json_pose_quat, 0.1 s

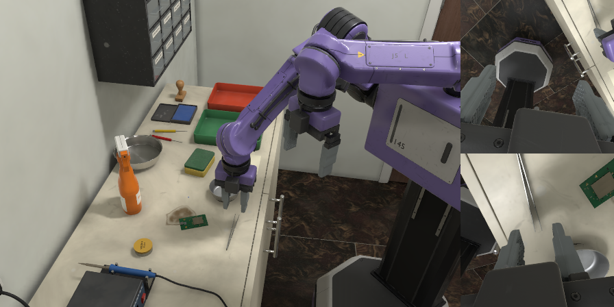R 536 -221 60, -1 0 -100, 65 -76 0, 36. L 488 -42 312, 0 0 -100, 0 -100 0, 94. Camera 1018 445 854, -45 -65 -61, -82 57 1
{"right": {"position": [0.536, -0.221, 0.060], "rotation": [0.000, 0.939, 0.344, -0.003], "gripper": 0.036}, "left": {"position": [0.488, -0.042, 0.312], "rotation": [0.000, 1.000, 0.000, 0.000], "gripper": 0.094}}

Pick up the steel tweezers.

{"right": {"position": [0.545, -0.210, 0.052], "rotation": [0.000, 0.933, 0.359, 0.002]}, "left": {"position": [0.487, -0.043, 0.312]}}
